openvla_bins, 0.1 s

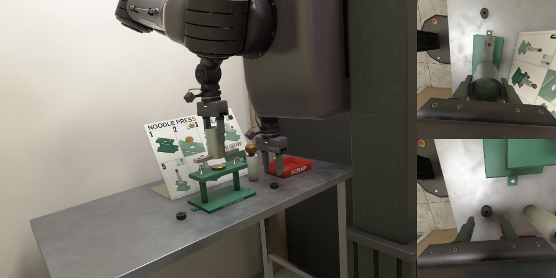R 227 110 1117, 11 97 19, -57 -10 81, 51. L 22 -5 1045, 11 97 20, -58 -10 81, 58. Base. Camera 421, -11 -97 -20

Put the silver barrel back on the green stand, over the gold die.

128 128 128 128 128 128 117 128 128 128 128 128 128 93 128 128 128
